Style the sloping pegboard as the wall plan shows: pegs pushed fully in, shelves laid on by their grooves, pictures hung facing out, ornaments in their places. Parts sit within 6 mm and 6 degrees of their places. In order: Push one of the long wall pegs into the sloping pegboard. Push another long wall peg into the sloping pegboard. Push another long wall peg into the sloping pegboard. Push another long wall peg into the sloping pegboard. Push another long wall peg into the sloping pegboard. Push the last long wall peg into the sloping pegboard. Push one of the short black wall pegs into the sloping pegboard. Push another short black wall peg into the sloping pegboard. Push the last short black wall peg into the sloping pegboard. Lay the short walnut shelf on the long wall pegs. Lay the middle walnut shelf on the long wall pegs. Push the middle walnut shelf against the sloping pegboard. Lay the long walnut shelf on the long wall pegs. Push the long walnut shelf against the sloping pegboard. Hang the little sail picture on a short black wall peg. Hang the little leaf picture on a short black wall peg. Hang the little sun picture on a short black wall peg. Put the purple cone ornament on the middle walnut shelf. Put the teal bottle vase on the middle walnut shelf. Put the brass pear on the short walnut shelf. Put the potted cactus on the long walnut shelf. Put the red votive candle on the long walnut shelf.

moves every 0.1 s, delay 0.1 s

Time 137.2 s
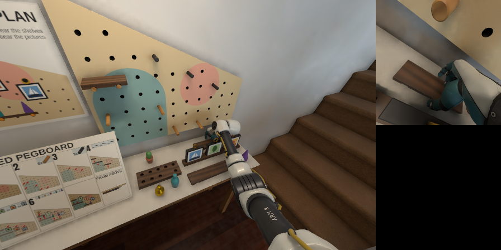C537 R539653406492600499460498591044t515506624i515588626m506544574r490540566l479539560e551607305 E476531

R500500498
hold
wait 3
R499497499
R499497500
hold
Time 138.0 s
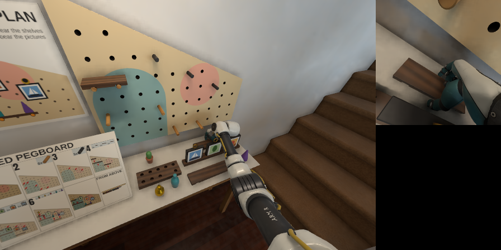C537 R539654406492600499460497591044t515506624i515588626m506544574r490540566l479539560e551606305 E476531

hold
hold
Rt500510500i500490500
Rt500507500i500493500m500500499r500500499l500500499
Rt500503500i500498500m500500501r499500500l501500500
Rt500503500i500496500m500499500
